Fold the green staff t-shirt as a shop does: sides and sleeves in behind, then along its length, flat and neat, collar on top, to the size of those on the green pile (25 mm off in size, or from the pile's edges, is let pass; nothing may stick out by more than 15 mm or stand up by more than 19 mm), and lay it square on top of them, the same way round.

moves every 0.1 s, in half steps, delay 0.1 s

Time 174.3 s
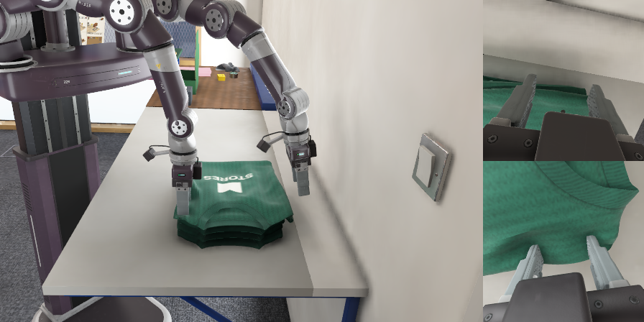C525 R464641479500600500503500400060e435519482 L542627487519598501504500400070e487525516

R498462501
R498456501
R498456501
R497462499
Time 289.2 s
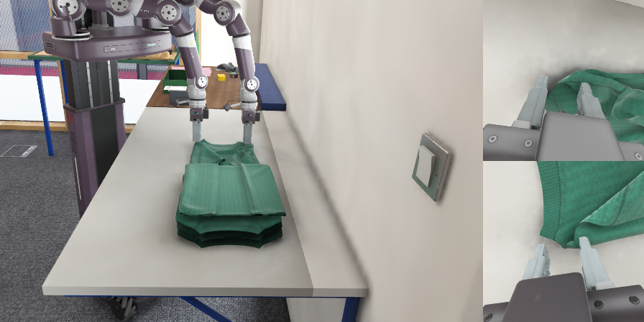C525 R459654628500599486503486401041e432533629 L510655631500599485503485401041e486533650

R497510499 L497508499
R497510499 L497508499
R497508499 L496506500
R498506501 L498504501
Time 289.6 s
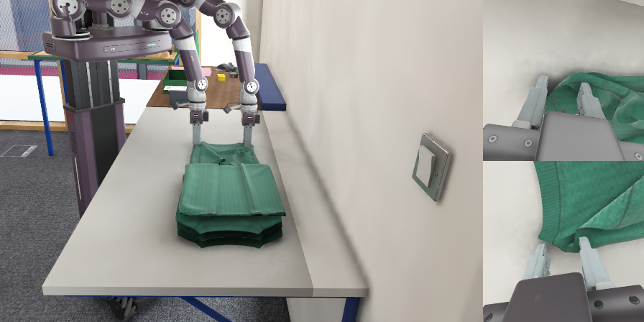C525 R459657628500599486503486401041e432535629 L510657631500599485503485401041e485535650

L498502501
hold
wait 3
R497500499 L497500499
R497502499
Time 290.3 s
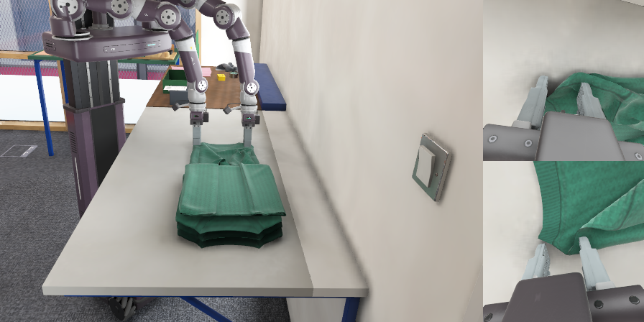C525 R459657628500599486503486401041e432536629 L510657631500599485503485401041e485536650

R497502499 L496502500
R497502499
R497502499
R497502499
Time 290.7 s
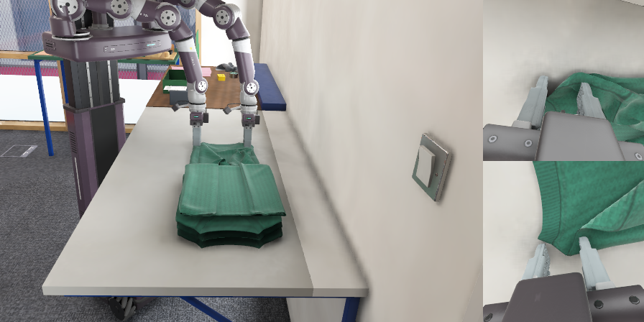C525 R459658628500599486503486401041e432536629 L510657631501599485503485401041e485536650

R497504499
hold
R497502499500500500500
hold
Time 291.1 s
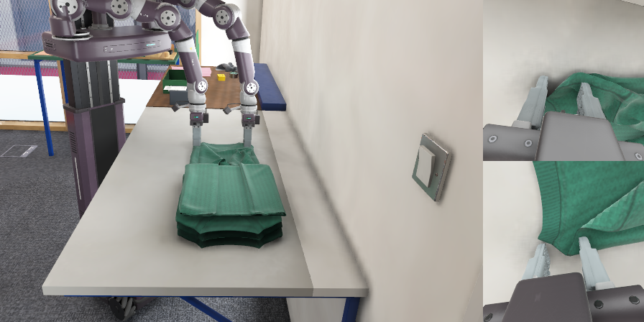C525 R459658628500599487503487401041e432537629 L510657631501599485503485401041e485536650

hold
hold
R498502490500500500494 L496502491500498500494
R497502482 L497502482
R498502484500500500494 L498502484500500500494
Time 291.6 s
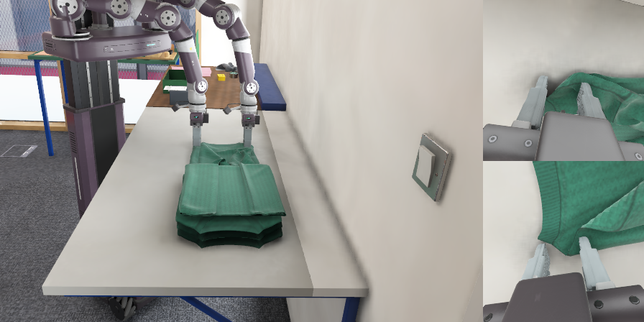C525 R459658628500599487503487401036e433536627 L510657630501599485503485401036e485536648

hold
R498500496499500498494 L498500496498500501494
hold
R498500501500500500497 L499500498500500500497
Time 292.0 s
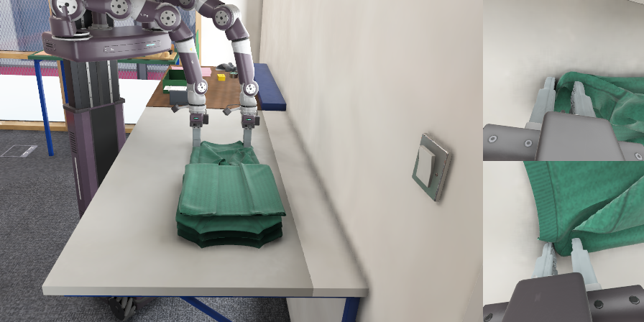C525 R459658626500599487503487401023e433536627 L510658628500599485503485401024e485536648

hold
L497498499
hold
hold
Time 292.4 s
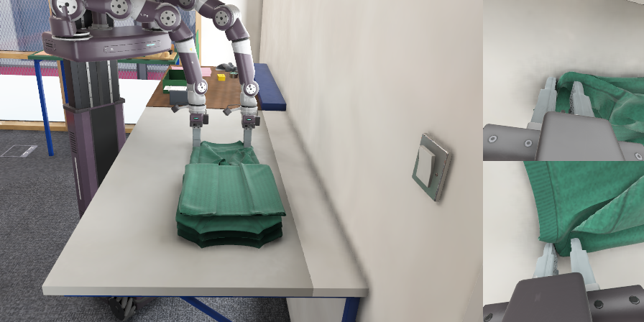C525 R459658626500599487503487401021e433536627 L510658628500599486503486401022e485536648

hold
hold
hold
R498500494500500500494 L498500494500500500494
R498500490 L498500490
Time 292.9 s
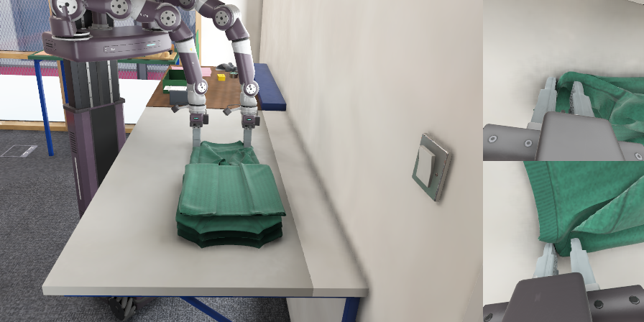C525 R459658625500599487503487401016e433536627 L510658628500599485503485401016e485536647

R496502491500500500494 L499498492500500500494
hold
R497502499500500500496 L497500499499500498497
R497502499
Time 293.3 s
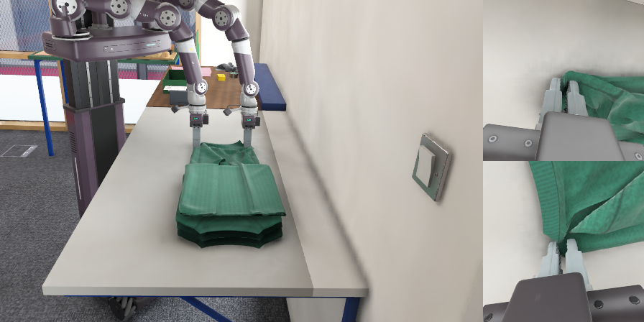C525 R459658624500599487503487401008e433536626 L510658627500599485503485401006e485537647

R497502499500500500497 L497500499500500500497
hold
hold
hold
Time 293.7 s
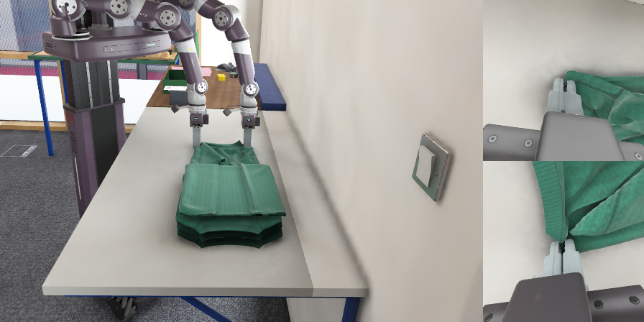C525 R459658624500599486503486401006e433536626 L510658627500599485503485401003e485537647

R496504500500500500497
R496504500500500500504 L497498499500500500504
R497498499500500500504 L497494499
R497490497 L498488496
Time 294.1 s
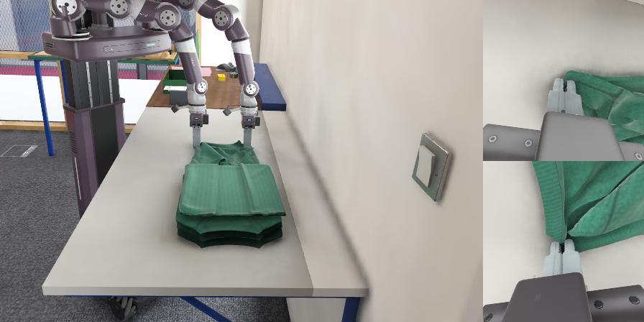C525 R459657624500599486503486401004e433536626 L510657627500599485503485401003e485536647

R497480493 L500478494
R498472490 L498470490
R499462487 L496462486
R498456486 L496458484
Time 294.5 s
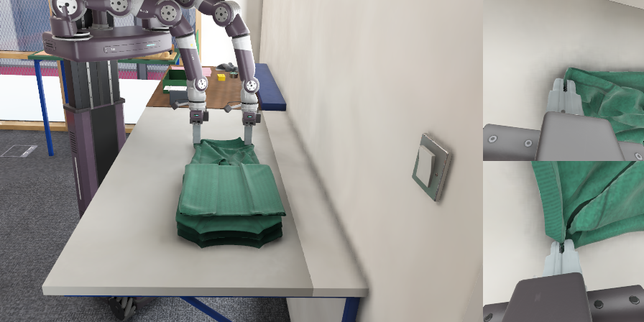C525 R459652622500599486503486401004e434530625 L510652625500599485503485401003e485531646

R500450478 L499450481
R502444473498500501500 L501444476498500501500
R501438467496500500500 L502438469
R502436462 L502434462496500500500
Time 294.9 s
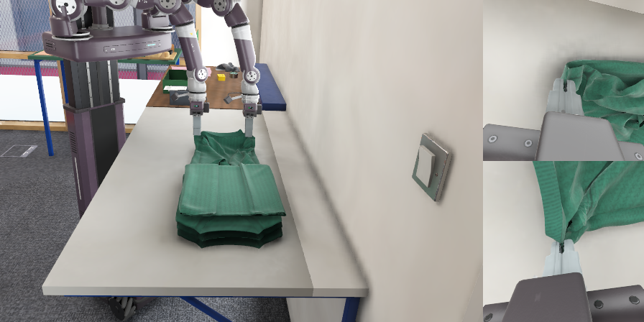C525 R460641617501599485503485401004e434519621 L511641620500599484503484401003e483521643

R501436461494500500500 L503432460494500500500
R500436459 L503434460494500500500
R500434459494500500500 L503434460
R502436458 L504434462496500500500
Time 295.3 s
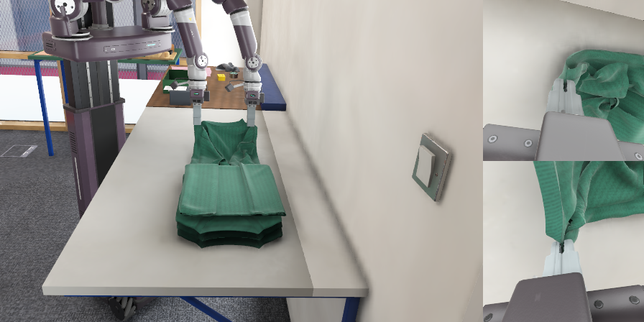C525 R461627609501598482503482402004e432507616 L512627611501598481503481402003e481511641

R503436460496500500500 L503434460
R501438461496502500500 L503436460496500502500
R500438459496502500500 L503438460
R502438458496500502500 L503436460496500500500
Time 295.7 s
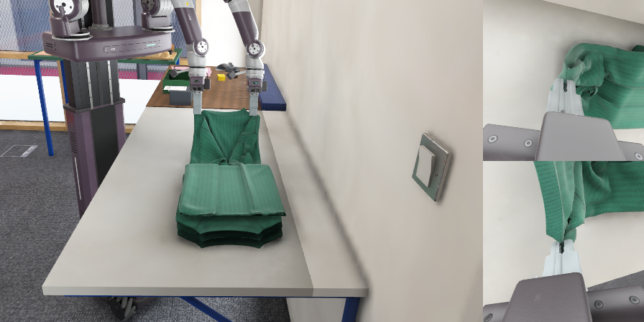C525 R462614600501598480503480402004e429496611 L513614603500598478504478402003e477502639

R502438458496500502500 L502436458
R502438458496500500500 L502436458
R499438457496500500500 L501438456498502501500
R501438454 L503438455496502500500
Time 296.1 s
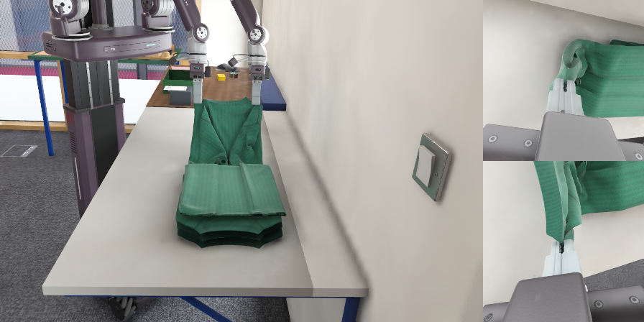C525 R463602591501597478503478403004e424486606 L514601594501597477503477403003e474496637

R501438454 L502436454496500500500
R502438454496500502500 L502438454
R501442454 L502440454
R501444454 L501444454498500501500
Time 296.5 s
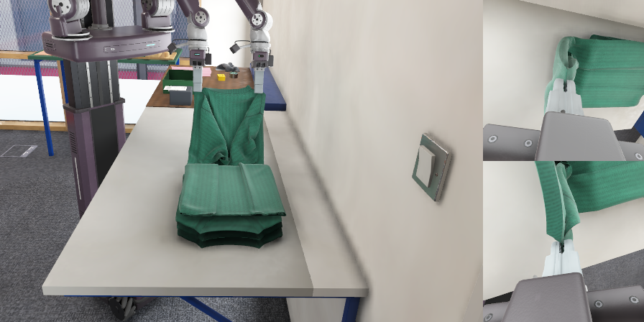C525 R464589582501597476504476403004e419479600 L515588584501597475503475403003e471493635

R501448456 L499448457
R501452461497500499500 L501452461497500499500
R499460466 L501458467
R499466472 L501464471
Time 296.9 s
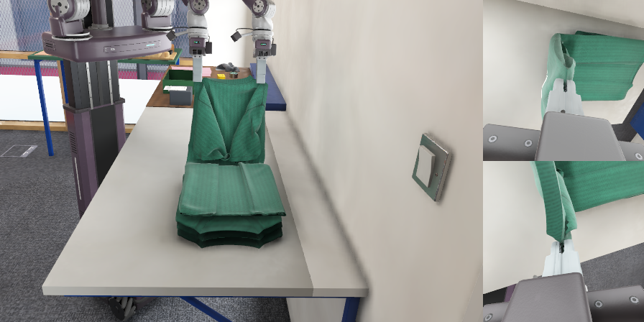C525 R465579573501597475504475403004e415474597 L516579576501597474503474403003e469492632

R499472477 L499472477
R499478481 L499478481
R499484487 L498486490
L498490496
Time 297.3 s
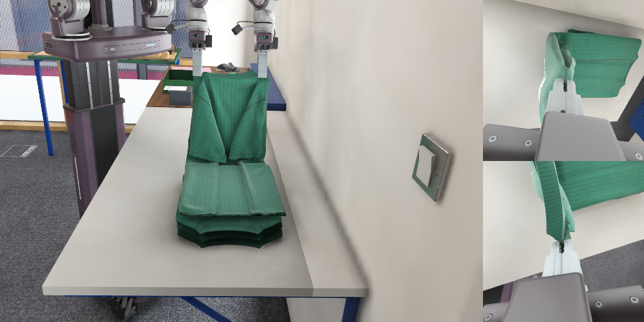C525 R465575569501597475504475403004e413473595 L517574572501597474503474403003e468493631

hold
hold
hold
hold
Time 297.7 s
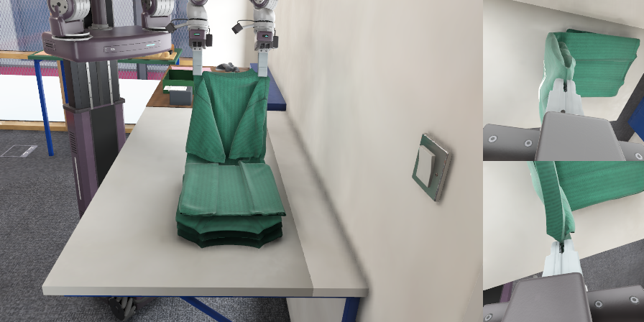C525 R465575569501597475504475403004e413473595 L517574572501597474503474403003e468493631

hold
hold
hold
hold
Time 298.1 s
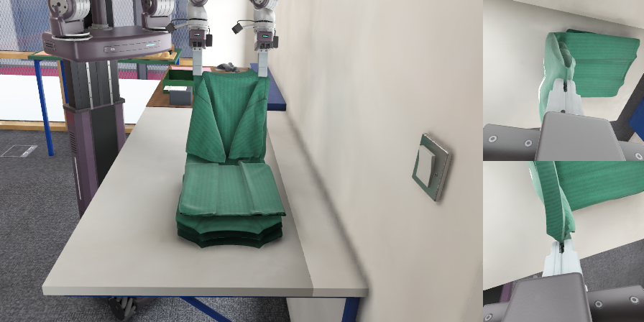C525 R465575569501597475503475403004e413473595 L517574572501597474503474403003e468493631

hold
hold
hold
hold
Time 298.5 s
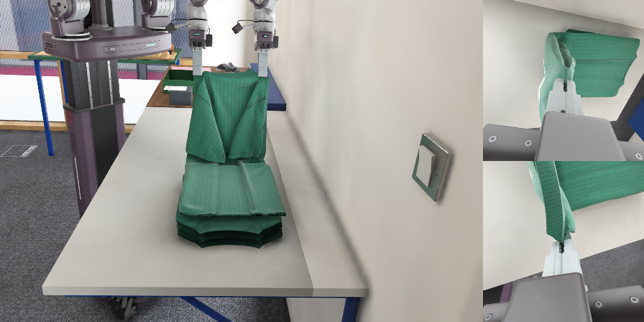C525 R465575569501597475503475403004e413473595 L517574572501597474503474403003e468493631

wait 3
L497498503
R497498503 L498498505 B501499500
R497498508 L497498508 B502498500
R498498510 L497498508 B503497500
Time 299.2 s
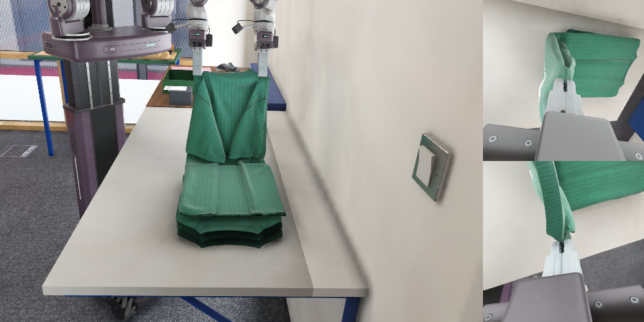C525 R465575569501597475503475403004e413473595 L517574572501597474503474404003e468493631

R498498510 L496498510 B504496500
R496498512 L496498512 B504495500
R495498515 L495498515 B505494500
R496498517 L496498517 B506494500
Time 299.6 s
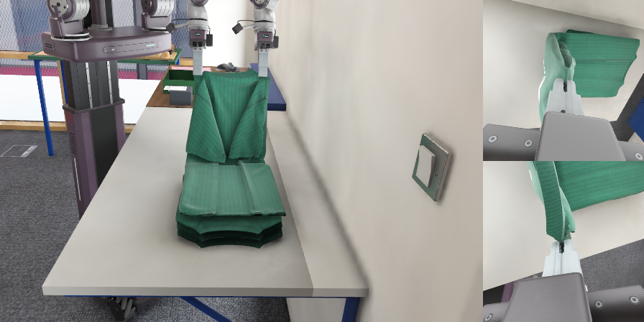C525 R465575569501597475503475403004e413472593 L517574572501597474503474404003e468491630

R497498519 L495498519 B506493500
R498500520 L498498520 B506493500
R495500524 L497496523 B507492500
R495498526 L497496525 B508491499
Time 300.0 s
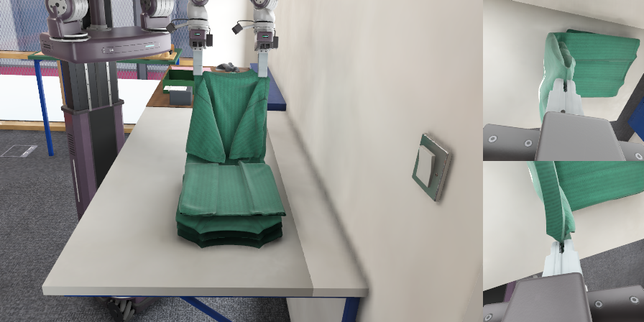C525 R465575569501597475503475403004e413472592 L517574572501597474503474404003e468488628

R496498526 L496498528 B509490499
R496498526 L496498526500500500500 B509490500
R496498528 L496498528 B510490500
R497498529 L496498532 B510489500
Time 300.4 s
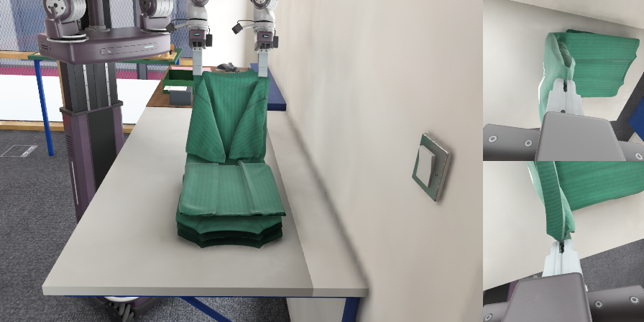C525 R465575569501597475503475403004e413471589 L517574572501596474503474404003e469485625

R496498532 L496498532 B510489500
R496498532 L496498532 B510488500
R494498533 L497496534 B511488500
R496498532 L497496534 B512488500
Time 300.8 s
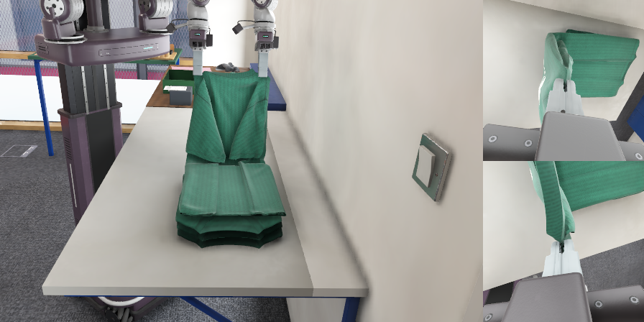C525 R465575569501597475503475403004e414471586 L517574572501596473503473404003e469481622

R497498534 L495498535 B512488500
R498500536 L497498534 B512487500
R496500536 L496498536 B512487500
R493498535 L496498536 B512487499
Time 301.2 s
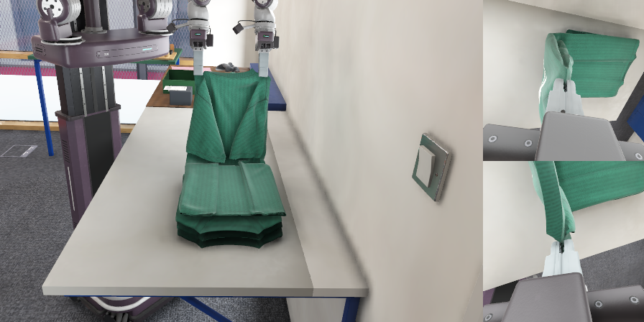C525 R466575569501597475503475403004e414471582 L517574572501596473503473404003e469478619

R493498535 L496498536 B512487499
R495498535 L495498535 B512486500
R497498534 L495498535 B512486500
R495498535 L495498535 B511487500
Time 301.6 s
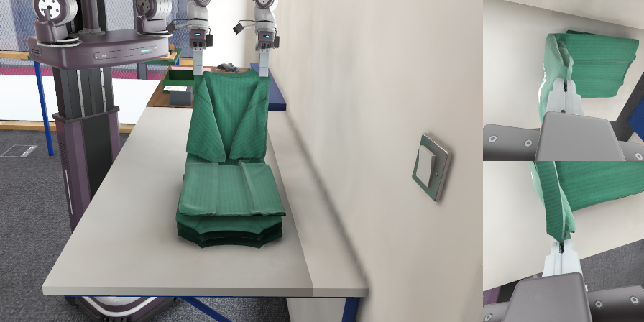C525 R466575569501597475503475403004e414471579 L517574572501596473503473404003e469476615

R495498535 L496498536 B511487500
R496498536 L496496536 B512487500
R497498534 L495496535 B512488500
R496498532 L498498531 B511488500
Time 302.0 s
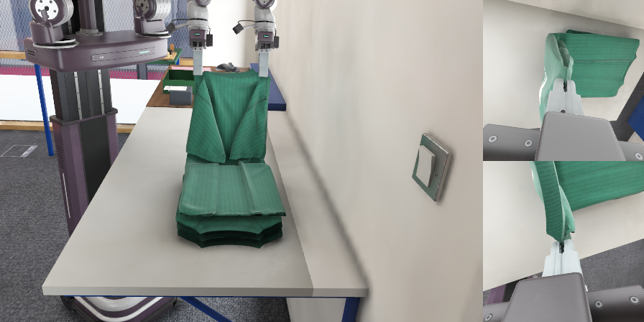C525 R466575569501597475503475403004e414472575 L517574572501596473503473404003e469474612

R496498532 L498500531 B511488500
R494498533 L494498533 B511488500
R495498528 L493496531 B510489500
R496498528 L496496528 B509490500
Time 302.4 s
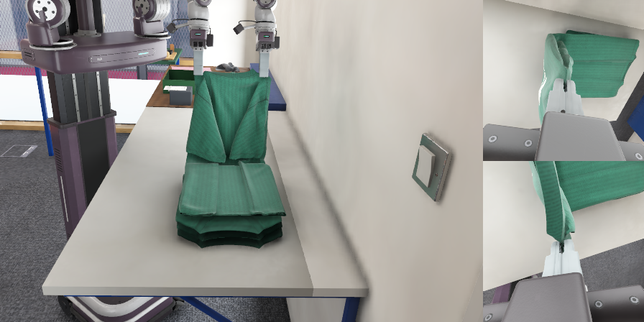C525 R466575569501597475503475403004e415472572 L517574572501596473503473404003e469472609

R496498528 L496498528 B509490499
R496498528 L496498528500498500500 B509490499
R495498524 L497498523 B508491500
R495498519 L496498521 B507492500
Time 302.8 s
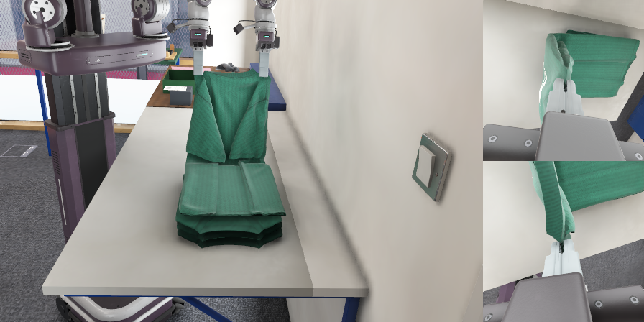C525 R466575569501597475503475403004e415473570 L517574572501596473504473404003e469471606

R496498521 L496498521 B507492500
R495498519 L495498519 B507493500
R496498517 L496498517 B506494500
R497500514 L497498514 B505495500
